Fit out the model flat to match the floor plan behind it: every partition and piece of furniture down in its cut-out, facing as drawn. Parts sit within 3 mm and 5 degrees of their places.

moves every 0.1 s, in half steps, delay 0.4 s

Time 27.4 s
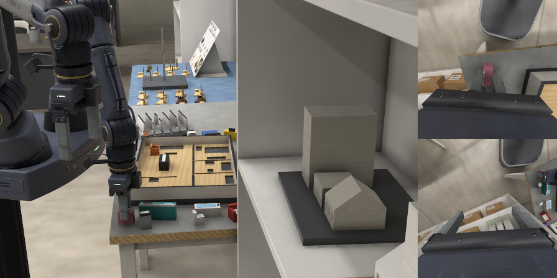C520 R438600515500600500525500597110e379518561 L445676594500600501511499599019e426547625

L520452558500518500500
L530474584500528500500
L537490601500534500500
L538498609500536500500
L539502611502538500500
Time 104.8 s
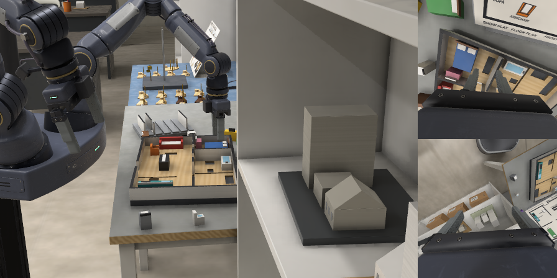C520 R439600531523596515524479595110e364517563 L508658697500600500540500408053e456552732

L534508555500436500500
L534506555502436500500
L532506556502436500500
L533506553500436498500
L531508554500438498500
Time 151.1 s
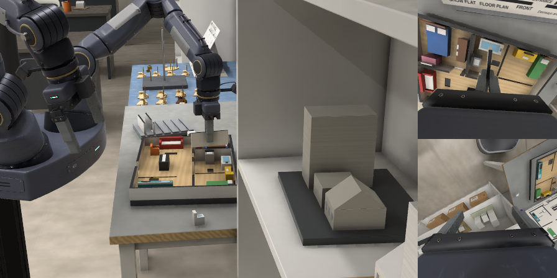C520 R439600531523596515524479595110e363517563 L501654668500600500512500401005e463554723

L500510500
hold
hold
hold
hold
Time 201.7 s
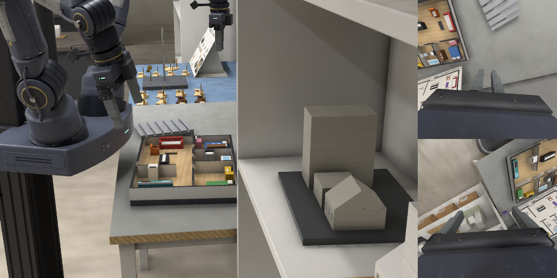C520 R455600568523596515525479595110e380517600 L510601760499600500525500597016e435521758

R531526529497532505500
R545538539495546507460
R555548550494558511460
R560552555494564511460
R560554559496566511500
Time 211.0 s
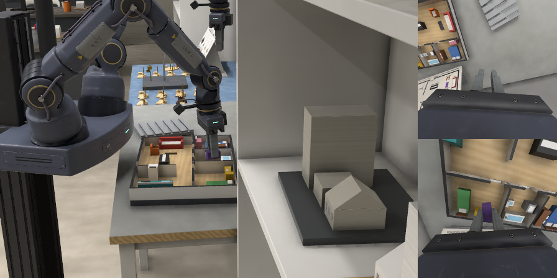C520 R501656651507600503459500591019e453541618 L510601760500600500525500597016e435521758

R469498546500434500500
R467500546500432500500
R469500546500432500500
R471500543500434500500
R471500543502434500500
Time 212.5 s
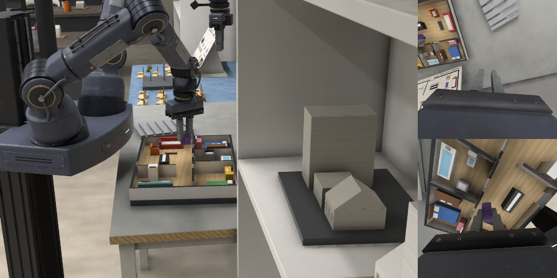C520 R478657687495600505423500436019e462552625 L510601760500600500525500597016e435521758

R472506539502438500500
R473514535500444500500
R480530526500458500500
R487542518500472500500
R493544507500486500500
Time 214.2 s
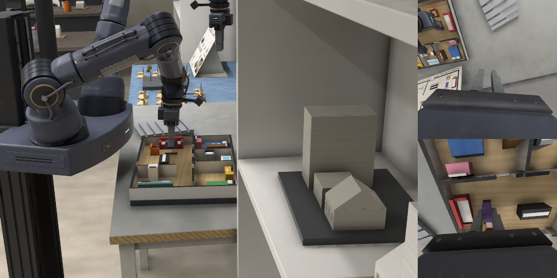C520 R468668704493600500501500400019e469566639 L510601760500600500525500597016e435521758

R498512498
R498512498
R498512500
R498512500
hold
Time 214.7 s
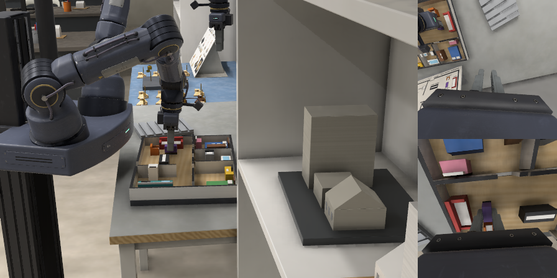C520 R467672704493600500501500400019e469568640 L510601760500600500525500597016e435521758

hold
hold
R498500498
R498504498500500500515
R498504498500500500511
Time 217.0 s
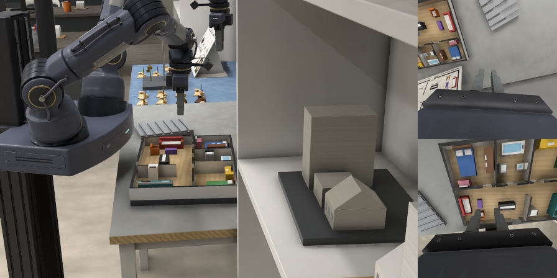C520 R479635694497600501502501400030e461549623 L510601760500600500525500597016e435521758

R521474478500500498500
R510498488
R503510493
R498510498
hold
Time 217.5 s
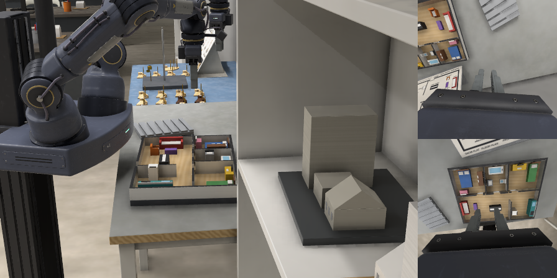C520 R489613684500600500502500400030e455543615 L510601760500600500525500597016e435521758

hold
hold
hold
hold
hold
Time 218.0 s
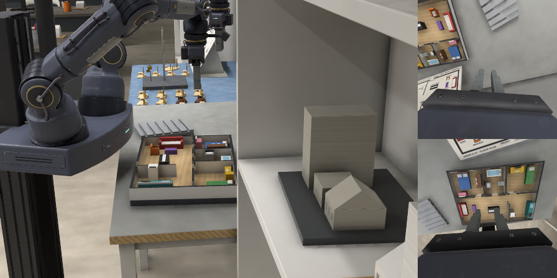C520 R491614683500600500502500400030e455543614 L510601760500600500525500597016e435521758

hold
hold
hold
hold
hold
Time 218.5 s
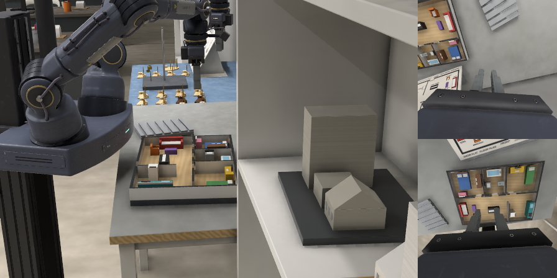C520 R491614683500600500502500400030e455543614 L510601760500600500525500597016e435521758

hold
hold
hold
hold
hold
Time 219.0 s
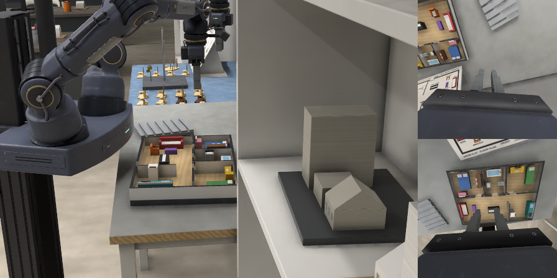C520 R491614683500600500502500400030e455543614 L510601760500600500525500597016e435521758

done
